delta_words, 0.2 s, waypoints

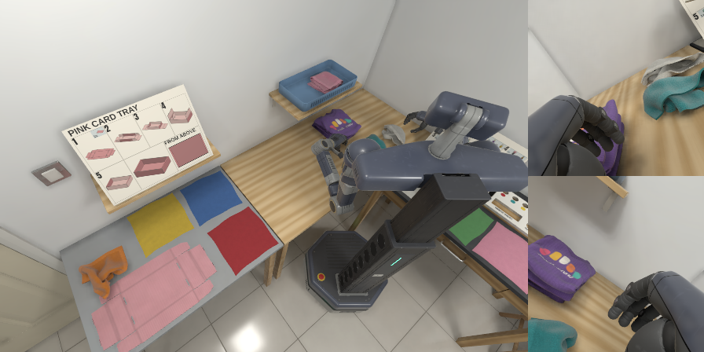R 804 992 1046, -25 93 27, -56 -37 74, 39, tips 15 20 125, 21 74 125, 4 74 125, -13 75 122, -28 77 109. L 466 1123 1010, 42 87 26, -59 47 -66, 37, tips 15 -21 124, 21 -73 126, 4 -73 125, -13 -74 122, -28 -76 109. Base. Camera 1225, 2 81 58, 100 -2 0

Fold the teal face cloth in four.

R left 7 down 21 near 9 cw 7 tipleft 1 open 1t500500500i500500500m500501500r500500500l500499500 L right 25 down 4 away 13 cw 3 tipleft 1 open 1t500501500i500500500m500500500r500500500l500501500 B500500500
